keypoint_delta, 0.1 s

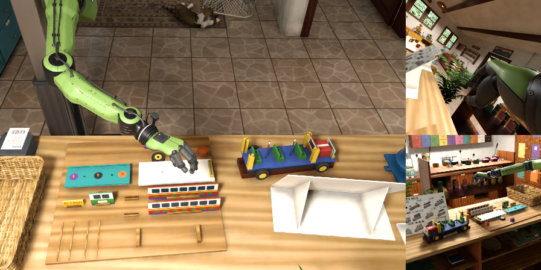R -5 869 710, 52 77 -38, 63 -64 -44, 22, tips 15 28 124, 24 65 125, 7 65 125, -10 40 66. Base. Camera 1172, 3 72 70, 100 -4 0

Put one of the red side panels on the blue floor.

R491516480489501490481501480t500500500i500500500r500500500 B500500500
